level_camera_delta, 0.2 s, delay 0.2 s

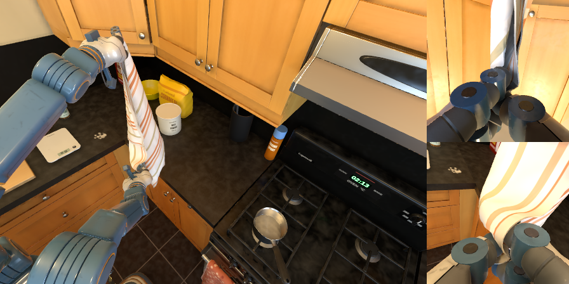R -247 723 470, -23 43 88, 91 -23 35, 0, tips 0 1 113, 22 1 116, -23 -1 115. L -238 245 569, 15 5 99, -98 17 14, 0, tips 0 -1 112, 23 4 113, -22 -1 116. Camera 1870, 6 74 67, 100 -8 0

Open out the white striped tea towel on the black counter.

R524489477496501486501t500513488i493489492m508490493 L471536513486506483500t500488488i492506495m507512492
